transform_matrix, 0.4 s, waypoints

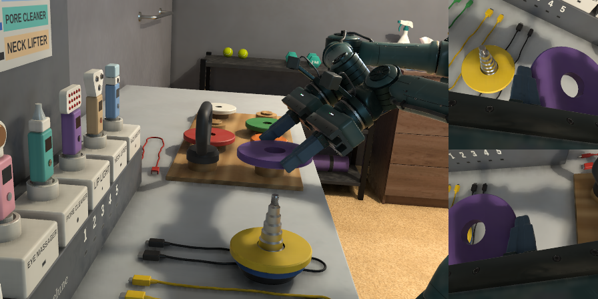R 593 -105 156, 75 -3 -66, -3 -100 1, 0. L 601 52 157, 76 -2 -65, -3 -100 -1, 0. Base. Camera 901 820 434, -22 -93 -30, -97 21 6
right matrix: 0.660 -0.032 0.750 0.593 -0.017 -0.999 -0.028 -0.105 0.751 0.006 -0.661 0.156; gripper: 0.000
left matrix: 0.648 -0.025 0.761 0.601 -0.021 -1.000 -0.016 0.052 0.762 -0.006 -0.648 0.157; gripper: 0.000
base: 0.000 0.000 0.000

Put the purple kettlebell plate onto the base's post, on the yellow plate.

right matrix: 0.641 0.064 0.765 0.622 0.020 -0.998 0.066 0.006 0.767 -0.027 -0.640 0.174
left matrix: 0.640 -0.015 0.769 0.620 0.009 -1.000 -0.028 0.128 0.769 0.025 -0.639 0.174
